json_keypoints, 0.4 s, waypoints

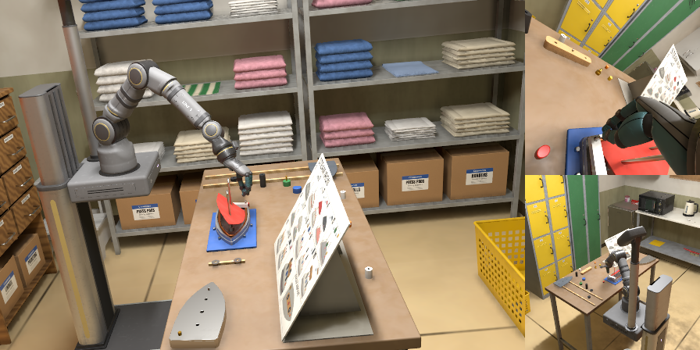R 522 -291 82, 0 -4 -100, 70 -72 2, 0, tips 12 36 104, 18 44 105, 4 41 105. Base. Camera 588 -1821 728, 0 93 -36, 100 -3 -9
{"arm": {"points": [522.6, -286.6, 202.3, 515.3, -283.7, 82.2, 529.3, -298.1, 82.6], "thumb": [12.5, 36.1, 104.1], "index": [17.9, 43.7, 105.4], "middle": [3.6, 41.3, 104.7]}, "base": [0.0, 0.0, 0.000]}

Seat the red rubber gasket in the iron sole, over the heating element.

{"arm": {"points": [521.1, -291.9, 181.7, 513.8, -288.9, 61.5, 527.7, -303.3, 62.0], "thumb": [12.5, 39.3, 102.7], "index": [18.1, 40.7, 104.2], "middle": [3.7, 40.9, 105.1]}, "base": [0.0, 0.2, 0.000]}
